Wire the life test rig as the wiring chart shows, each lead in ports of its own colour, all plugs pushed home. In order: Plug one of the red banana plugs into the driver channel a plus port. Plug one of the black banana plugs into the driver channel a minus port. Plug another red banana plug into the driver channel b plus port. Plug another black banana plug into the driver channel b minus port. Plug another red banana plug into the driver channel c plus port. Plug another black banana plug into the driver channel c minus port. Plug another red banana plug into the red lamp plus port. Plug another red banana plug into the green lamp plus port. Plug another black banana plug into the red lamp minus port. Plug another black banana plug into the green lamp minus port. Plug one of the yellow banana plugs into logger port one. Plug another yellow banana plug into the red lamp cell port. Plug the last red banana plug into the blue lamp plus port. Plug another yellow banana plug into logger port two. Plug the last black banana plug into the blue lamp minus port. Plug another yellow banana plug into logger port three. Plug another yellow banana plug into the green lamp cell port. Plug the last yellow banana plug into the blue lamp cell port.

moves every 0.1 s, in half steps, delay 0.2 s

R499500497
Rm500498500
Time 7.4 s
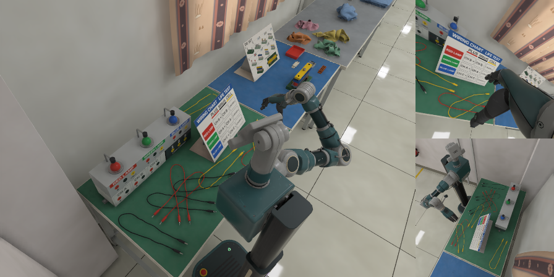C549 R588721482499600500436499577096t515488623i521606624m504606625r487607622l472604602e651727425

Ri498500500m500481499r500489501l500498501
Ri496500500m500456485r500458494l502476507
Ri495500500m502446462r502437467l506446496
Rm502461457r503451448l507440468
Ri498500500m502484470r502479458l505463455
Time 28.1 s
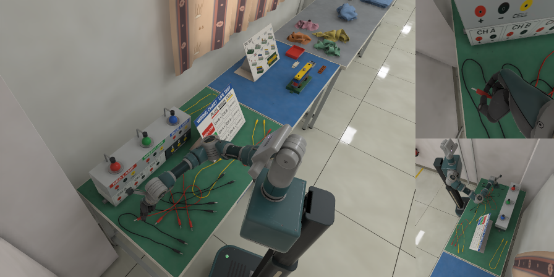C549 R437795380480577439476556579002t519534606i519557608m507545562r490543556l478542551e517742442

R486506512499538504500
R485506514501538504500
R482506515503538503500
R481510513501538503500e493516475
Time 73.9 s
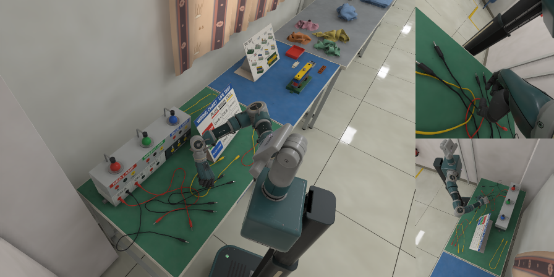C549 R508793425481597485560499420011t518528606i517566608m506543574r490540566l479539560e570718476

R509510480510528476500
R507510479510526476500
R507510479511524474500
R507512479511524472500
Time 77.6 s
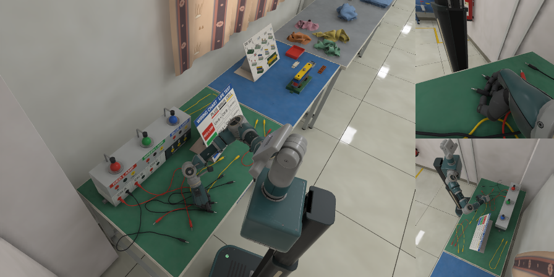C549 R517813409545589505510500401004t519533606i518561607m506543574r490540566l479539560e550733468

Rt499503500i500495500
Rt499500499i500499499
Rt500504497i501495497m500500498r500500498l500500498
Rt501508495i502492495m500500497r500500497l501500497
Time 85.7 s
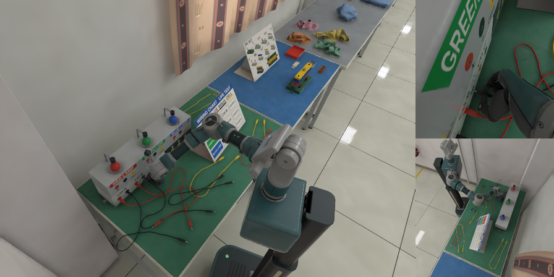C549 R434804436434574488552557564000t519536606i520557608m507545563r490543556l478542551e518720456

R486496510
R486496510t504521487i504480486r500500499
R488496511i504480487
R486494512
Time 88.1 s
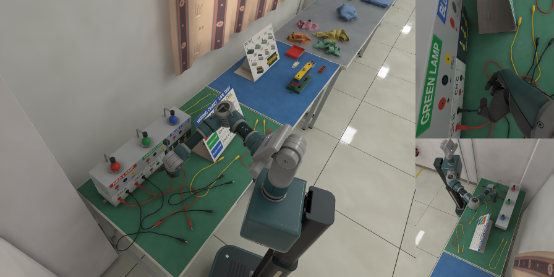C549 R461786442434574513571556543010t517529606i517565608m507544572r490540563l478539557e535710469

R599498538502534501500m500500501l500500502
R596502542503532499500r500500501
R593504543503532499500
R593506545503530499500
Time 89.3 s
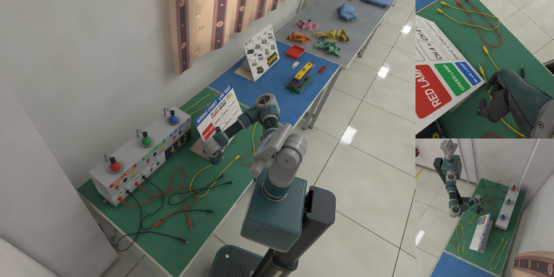C549 R520789473457574552585553494011t517528606i517565608m507544574r490540566l479539559e583706477

R588510552499524491500
R588510552499522491500
R588510552499520489500
R589510550499520489500
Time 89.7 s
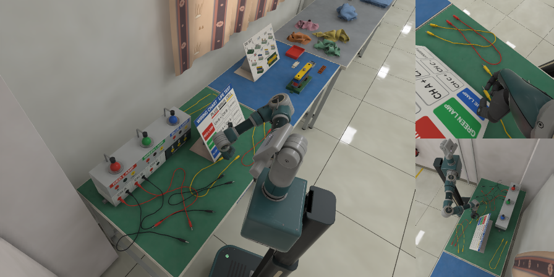C549 R542791486473577558585547478011t517528606i517565608m507544574r490540566l479539559e597703474

R588510552497520489500
R588510552495518488500
R588510554495516488500
R588508554495516488500e537496485
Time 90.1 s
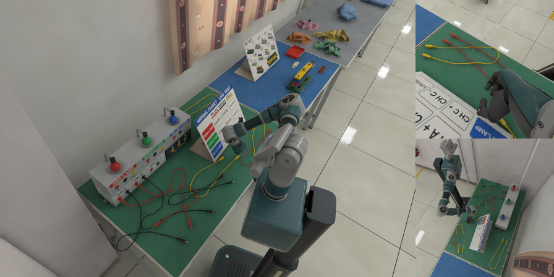C549 R559794495485580559585540467011t517528606i517565608m507544574r490540566l479539559e607699471

R590510554494516485500e532502487
R590510552492514485500
R590510554492512485500
R588510554490510484500
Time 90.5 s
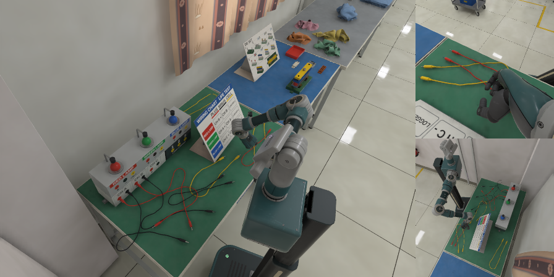C549 R581796508501583555584529455011t517528606i517565608m507544574r490540566l479539559e613698468

R588508554488510486500
R590510552488510486500
R590512552488508484500
R588512552487506483500
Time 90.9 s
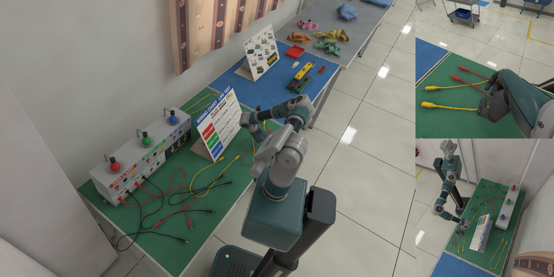C549 R597798518512587548583518447011t517528606i517565608m507544574r490540566l479539559e613698468

R576510546488504486500
R564510537490504486500
R544512525492502491500
R529512514496502494500
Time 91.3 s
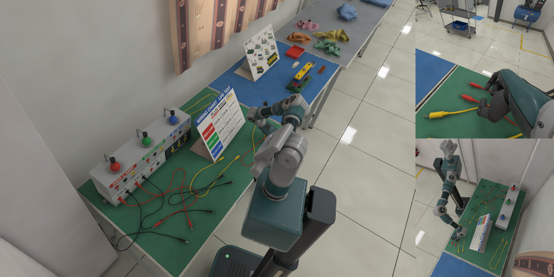C549 R614801528523589540582504443011t517528606i517565608m507544574r490540566l479539559e607700471

R513506504
R504500499499500497500
hold
R499498496500500500500
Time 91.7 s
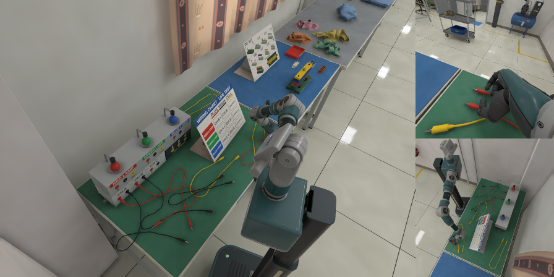C549 R618803530526589537582500443011t517528606i517565608m507544574r490540566l479539559e603702472

hold
R504502489
R506506481
R511512474
R509516471
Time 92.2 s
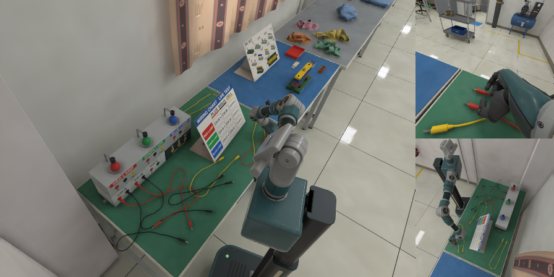C549 R618803529526589537582500443011t517528606i517565608m507544574r490540566l479539559e604701472

R508522475
R506526481
R501530490
R502528494500498500500
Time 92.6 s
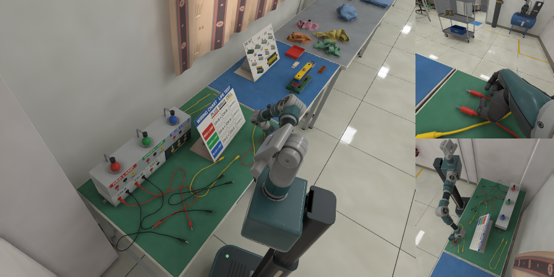C549 R620807524526589537582500443011t517528606i517565608m507544574r490540566l479539559e603702472

R506520506
R516508516
R515506519
R513506519t500500501
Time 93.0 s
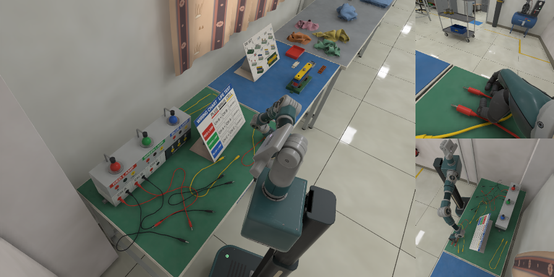C549 R622812525526589538583500443010t517529606i518564607m507544574r490540566l479539559e599705473

R508508513
R506508508i499502502
R503508505t500499502
Ri499503502
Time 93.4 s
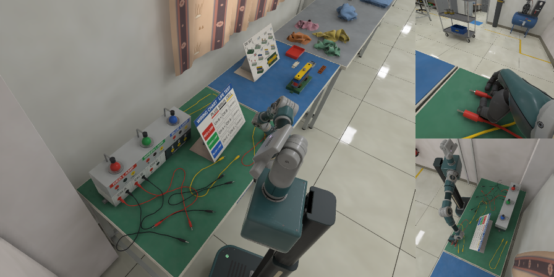C549 R624812528526589538582500443009t518530605i518563606m507544574r490540566l479539559e598706474

Ri499503503
Ri499504503
R499510502t499498503
R505510512t499497503i499504504
R510510522i499504504
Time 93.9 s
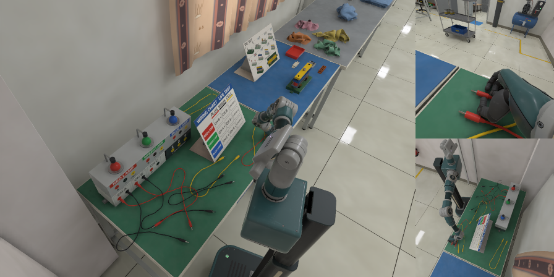C549 R624812528526589538582500443008t518530605i518564606m507544574r490540566l479539559e597706474

R514510528
R515512526i499504503
R511512518t500497502i499504503
R505512510
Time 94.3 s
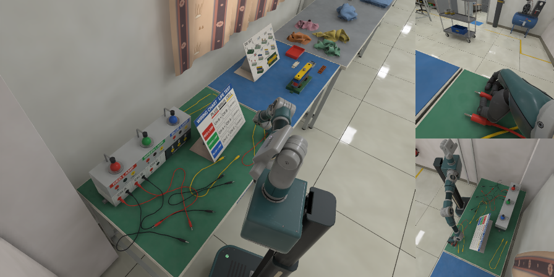C549 R627812533526589538582500443010t517530606i518565607m507544574r490540566l479539559e594709475

R495512496
R486512485
R481512475t499497502
R476510469t498497502
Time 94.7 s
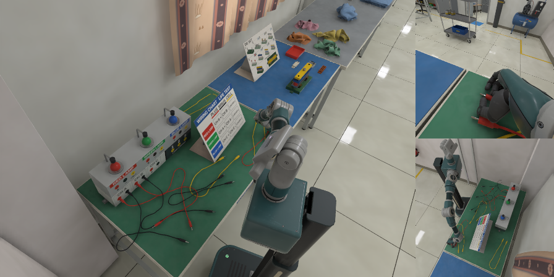C549 R628812534526589538582500443010t519529607i518565607m507544574r490540566l479539559e595709474

R479510474t497498502
R484510484i498504503
R488512492t496499501i498504503
hold
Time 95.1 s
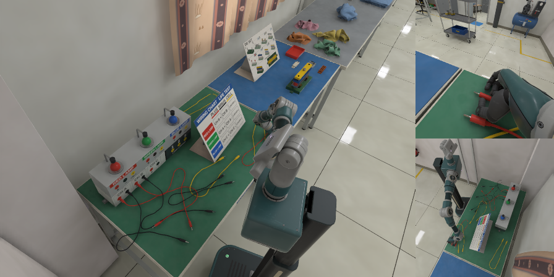C549 R626812530526589538582500443012t520528608i518565608m507544574r490540566l479539559e597707474

Rt495499500
hold
Rt495500500
hold
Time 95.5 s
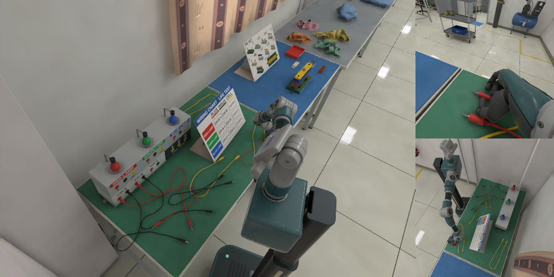C549 R625812530526589538582500443012t518528607i518566608m507544574r490540566l479539559e597707474

hold
hold
Ri498502502
hold
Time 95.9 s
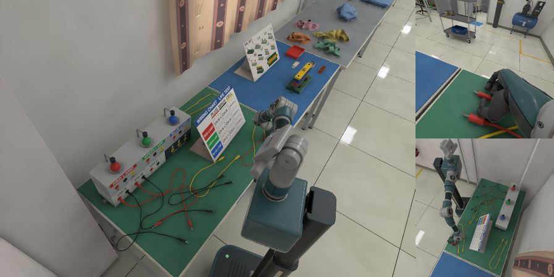C549 R625812530526589538582500443011t517528607i518566608m507544574r490540566l479539559e597707474

R487512496
R484512499t498501500i499500502
R484512499t500504500i501495500
hold
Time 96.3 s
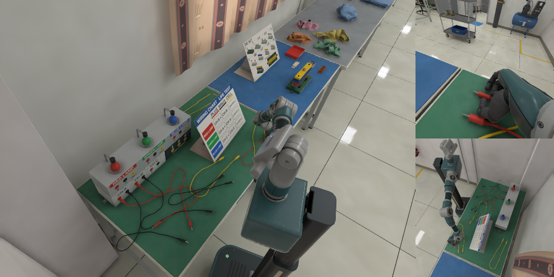C549 R625812530526589538582500443011t517529606i517566608m507544574r490540566l479539559e597707474

Rt500503500i500495500
Ri500496500
Rt499501501i500496501
Rt499502501i500496501
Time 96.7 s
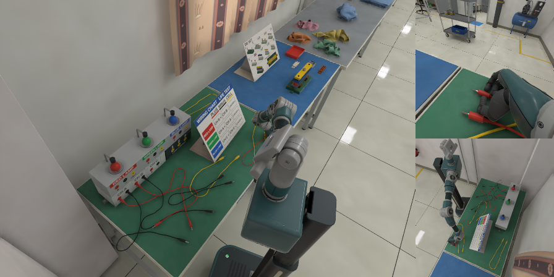C549 R624812530526589538582500443005t518533606i518561607m507544574r490540566l479539559e596707474

Rt499503501i500497502
Rt499500500i500500501
Rt499504497i500497498m500500498r500500498l500501499
Rt499508495i501493496m500500497r500500497l501500497
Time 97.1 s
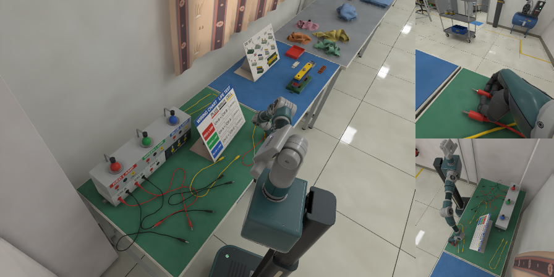C549 R624812530526589538582500443001t519534606i519558607m507544574r490540566l479539559e596707474

Rt500509496m500500497r500500497l501500497
Ri501492498m500500497r500500497l501501497
R492502498t500508497m500500497r500500497l501500498
R492496498t500509497m500500497r500500497l500500498
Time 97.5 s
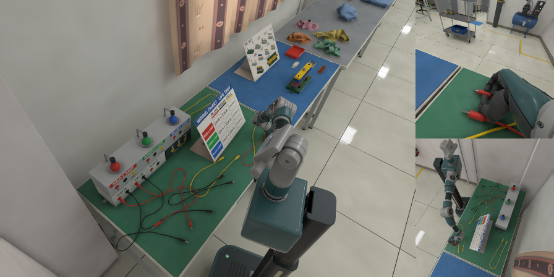C549 R624812530526589538582500443000t519535604i519557605m507544571r490540562l479539556e596707474

R492490498i501491496m500500497r500500497l500500498
R495480496
R498470493t501507497i502492497m500500497r500501497l500501498
R498466493t500504499i501496499m500500497
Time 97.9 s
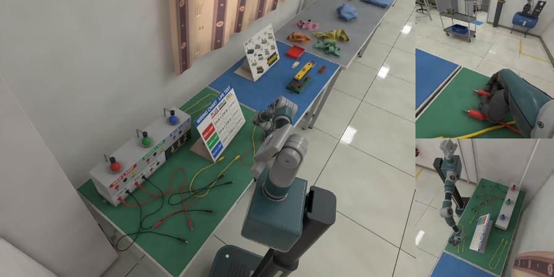C549 R623811530525589537583500444000t518536605i519557607m507544567r490540559l479540553e598706474

R500474494i501496498m500500497
Rm500501498r499501499l500501499
hold
R499498497
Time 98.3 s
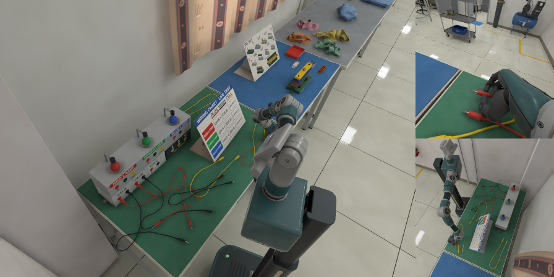C549 R623806530525589538583500444000t518535606i519557608m507544563r490541557l479541552e602703472

R499496497r500502499
R495478496503494499500
R491454495505488497500
R484426491506478496500e550458476
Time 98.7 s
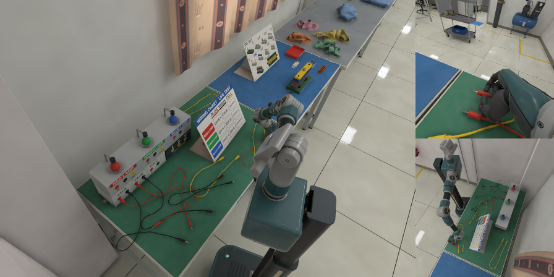C549 R622805530525589538583500445001t518535606i519557608m507545563r490543556l478541551e604702472

R472408489506468494500t501505497e554448471
R467398485509462492500t502506497i501494497e558446464
R465398484511462493500t502507496i501493496e558450458
R468400483511462493500t501508496i501492495e552452456
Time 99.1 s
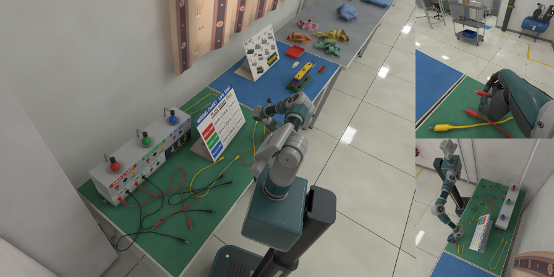C549 R618790528521587545591499459000t518535606i519557608m507545563r490543556l478541551e616691465

R470404482513462494500t501509496i502491495e546452454
R473404479516464495500t501510495e546452450
R478402478518466495500e543452447
R480402477520466496500i501490494e540452442
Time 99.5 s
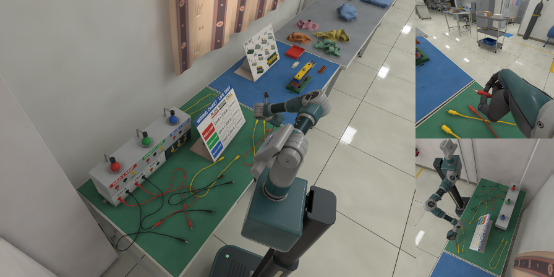C549 R612770526511582556599497485000t519536606i519557607m507545563r490543556l478541551e627680455

R480402477521466499500e538450435
R482402477523468501500e538452428
R484400478524468504500e539458420
R484398478526470504500e538464416
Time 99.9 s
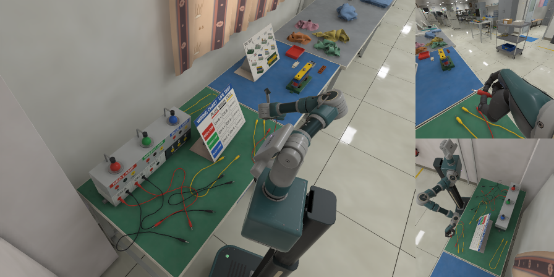C549 R607749522498573569600495508000t519536606i520557608m507545563r490543556l478541551e636670441

R483398480525472506500e534472414
R487420483522478505500
R489446488515486505500e526508452
R489462494511490504500t501509496i500491494e543564464
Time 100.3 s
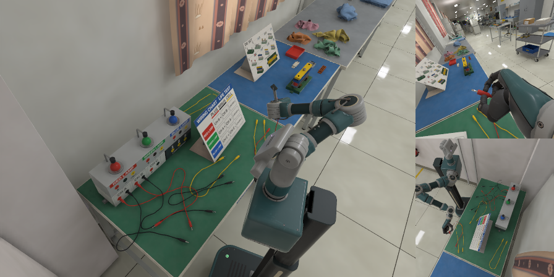C549 R604728518481560578596495527000t519536606i520557608m507545563r490543556l478541551e642663424

R492470498510492503500t501506498i499494496e557624468
R499480497t501504499i500496498e552654477
R499490497e525606493
Re508544501
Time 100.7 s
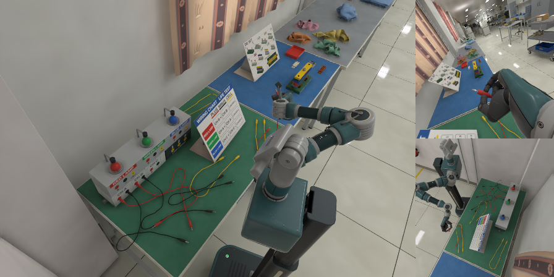C549 R602720517474553581594495533000t519535606i519557607m507545563r490543556l478541551e652683417

hold
R494500498502500501500
hold
hold
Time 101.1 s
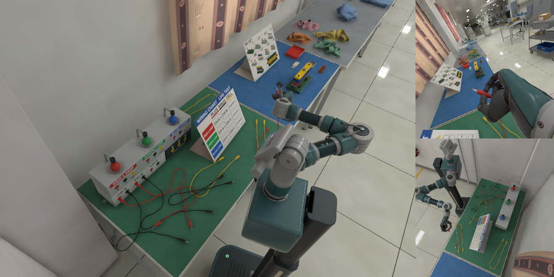C549 R602720517474553580594495534001t519535606i519557608m507545563r490543556l478541551e653689417

R499498497
hold
hold
hold
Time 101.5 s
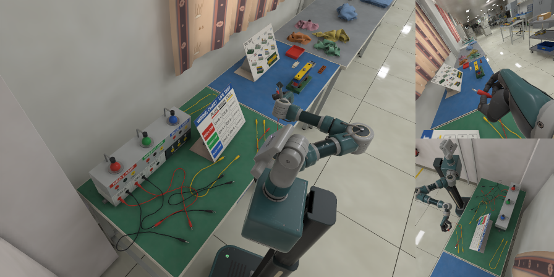C549 R602720517474553581594496534001t519535606i519557608m507545563r490543556l478541551e653689416

R496490501503498499500e506578502
R496482501503496499500e501656503
R499480497e479696512
R497484495502498501500e456686519
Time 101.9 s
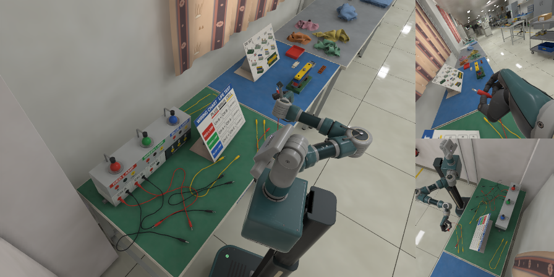C549 R602718517472552581594495535001t519535606i519557608m507545563r490543556l478541551e654704416

R495484496502496501500i501495497e442658523
R495484496504496499500e433630526
R499482496e426614528
R500482494504496501500e414606533
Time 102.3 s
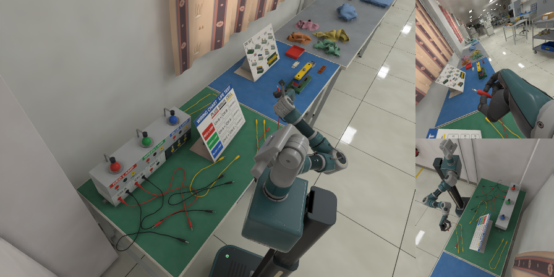C549 R602715516470552580593496538001t519535607i519557607m507545563r490543556l478541551e643737420

R497470491507490504500e390606542
R497462484511484506500e378596546
R492454480515480507500e423550530
R486444479520480511500e491506503
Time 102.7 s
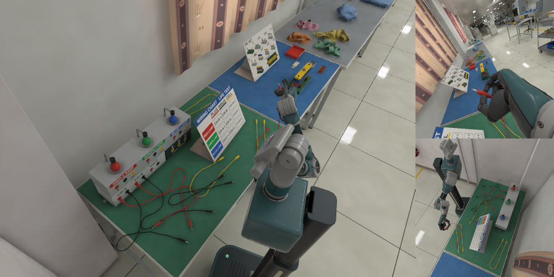C549 R601710515462547580590497544001t519535607i519557607m507545563r490543556l478541551e622759429

R482432477524478516500e526484490
R479426481525478519500
R474422483527482521500t501505498
R468416488529484522500t501504498
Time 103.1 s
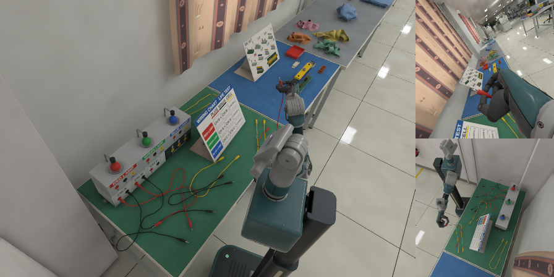C549 R597694511444527579581498558001t519535607i519557607m507545563r490543556l478541551e622758429

R463412490528486524500e496480532
R461406491526486523500
R461402491524486523500t500505498e507456544
R458400493519484519500e512444548
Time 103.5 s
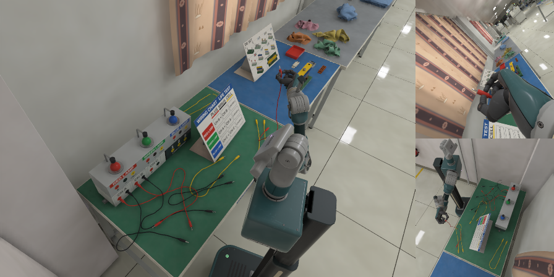C549 R589674509434502575575499566001t519535606i519557607m507545563r490543556l478541551e621754437

R458400495516482516500e503436556
R458398495511480512500t501504498e489432568
R458398493506478508500t501506498e481424572
R458396493501474503500t501504498e477412570
